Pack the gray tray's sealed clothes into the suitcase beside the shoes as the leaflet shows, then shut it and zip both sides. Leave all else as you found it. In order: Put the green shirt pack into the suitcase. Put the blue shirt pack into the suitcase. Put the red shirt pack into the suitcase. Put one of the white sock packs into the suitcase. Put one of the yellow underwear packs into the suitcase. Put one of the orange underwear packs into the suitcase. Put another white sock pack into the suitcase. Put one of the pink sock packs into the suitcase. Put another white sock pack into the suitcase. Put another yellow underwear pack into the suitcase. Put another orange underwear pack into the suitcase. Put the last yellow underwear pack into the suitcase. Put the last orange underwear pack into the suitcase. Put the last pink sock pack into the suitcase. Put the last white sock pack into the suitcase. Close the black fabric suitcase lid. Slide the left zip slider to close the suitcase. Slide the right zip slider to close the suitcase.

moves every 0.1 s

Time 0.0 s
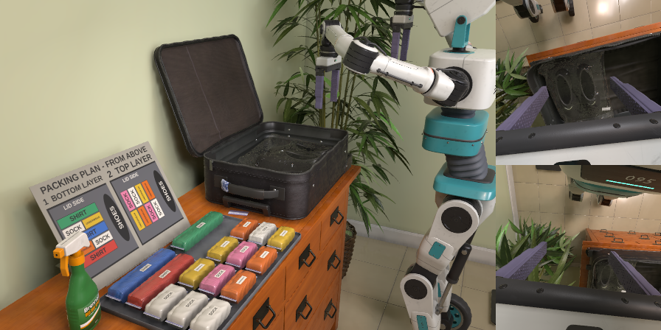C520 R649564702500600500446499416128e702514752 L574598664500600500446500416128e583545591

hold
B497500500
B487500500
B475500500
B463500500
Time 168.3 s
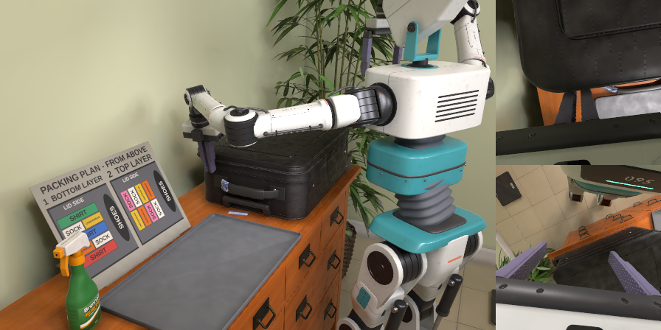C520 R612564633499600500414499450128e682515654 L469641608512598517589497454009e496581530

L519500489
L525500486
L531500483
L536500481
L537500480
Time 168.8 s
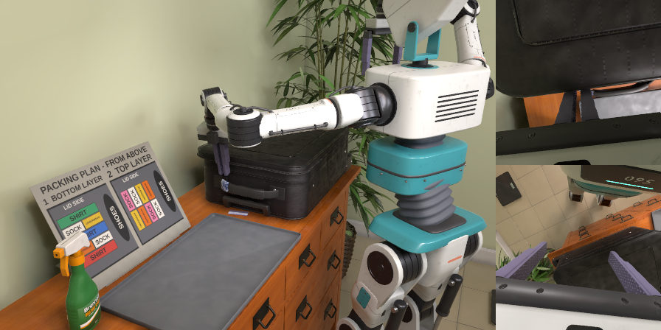C520 R612564633500600500414499450128e682515654 L483641601511598518589498454009e498578517

L538500480
L538500480
L538500480
L538500480
L538500480
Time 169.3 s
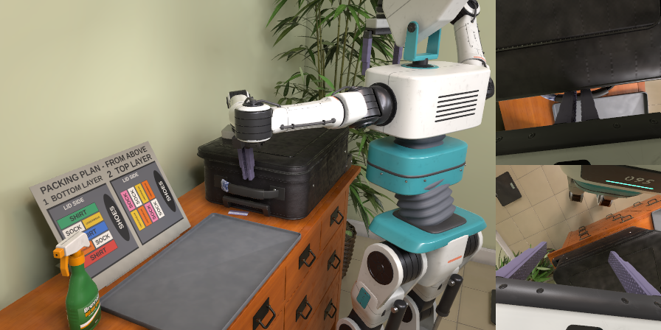C520 R612564633500600500414499450128e682515654 L501641591511598518589498454009e503571504

L538500480
L538500480e510493483
L536500481e511493484
L532500483e510491486
L527500485e508492490
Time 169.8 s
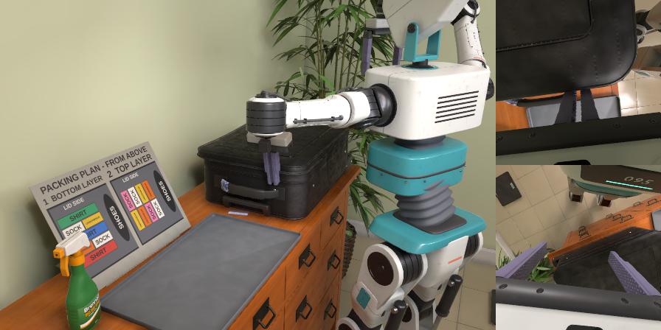C520 R612564633500600500414499450128e682515653 L522641580511598518589498454009e510564494

L521500488e506495492
L514500492e503498496
L508500495
L505500497
hold
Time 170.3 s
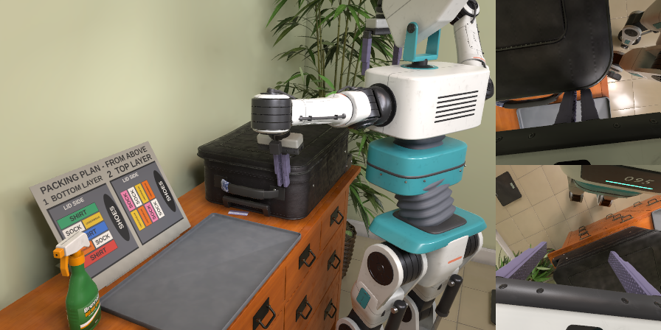C520 R612564634500600500414500450128e682515653 L528641577511598518589498454009e512562491

hold
L503500498
L501500499498501497523
hold
hold
hold
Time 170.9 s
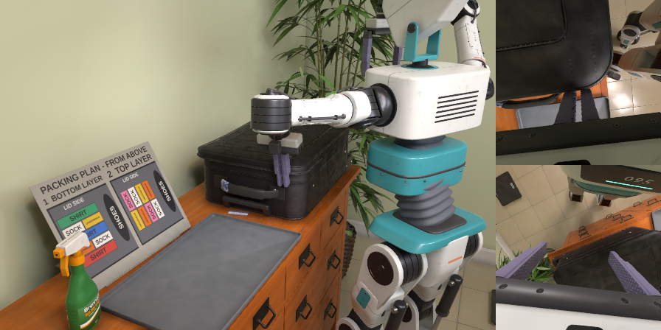C520 R612564633499600500414499450128e682515653 L528641577512598517589497454009e512563492

hold
L498500501
L498499499
L494491490
L490482481
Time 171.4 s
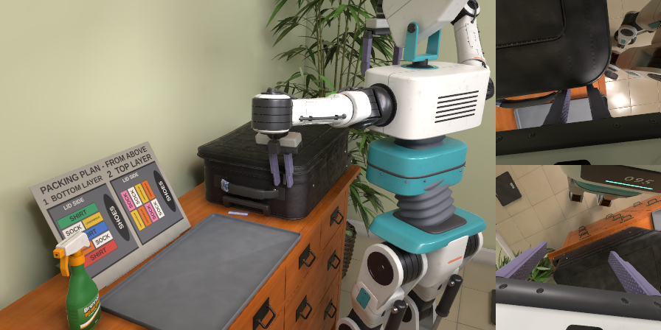C520 R612564634499600500414499450128e682515653 L527640575514598516588495454032e513562490

L490475482
L493474488
L497484494
L499495498
hold
